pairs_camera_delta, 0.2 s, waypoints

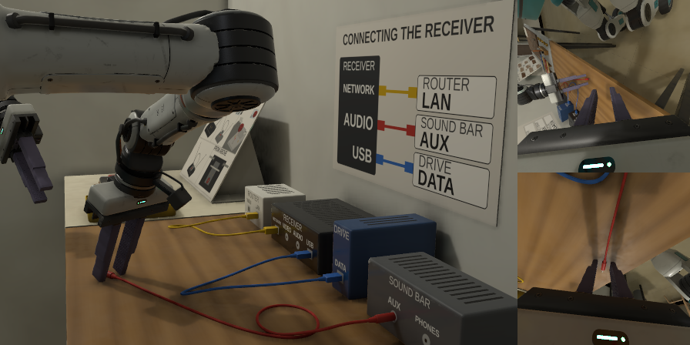R -245 159 931, -33 84 43, -63 14 -76, 30. L -413 34 1073, 50 79 -37, -50 61 62, 30. Camera 338, 0 -98 -18

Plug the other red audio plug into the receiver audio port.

R: position x=+0 y=+0 z=+0 grip=-30 | L: position x=+0 y=+0 z=+0
